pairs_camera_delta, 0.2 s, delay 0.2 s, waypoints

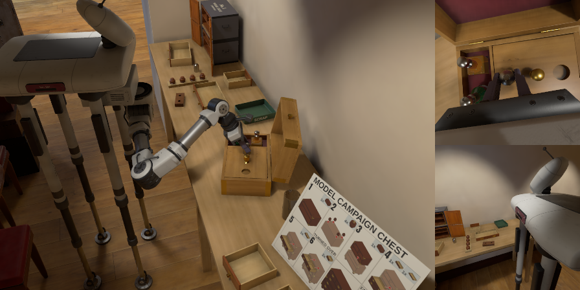R 120 6 1599, 52 66 54, 1 63 -78, 30. Base. Camera 1115, -3 -79 -62

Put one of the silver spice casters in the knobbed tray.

position x=+0 y=+5 z=+4 rotation rx=+0.0 ry=+0.0 rz=-0.1 grip=-30 | base forward=+0 left=+0 turn_left=+0.0
